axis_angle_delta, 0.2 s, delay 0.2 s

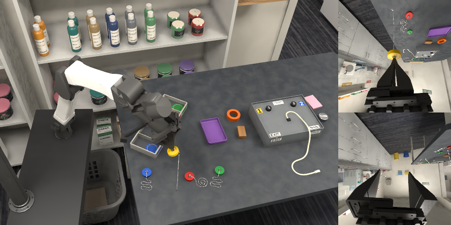R 272 -354 188, 85 5 -52, 2 99 14, 75. L 477 60 289, 68 -10 -73, 1 99 -13, 0. Camera 415 -623 1254, 5 65 -76, 100 -4 3

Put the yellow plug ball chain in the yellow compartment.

right position: 0.0 0.0 0.0
left position: -3.0 6.6 0.3; rotation: -0.07 0.20 0.98 16.1; gripper: 0.0
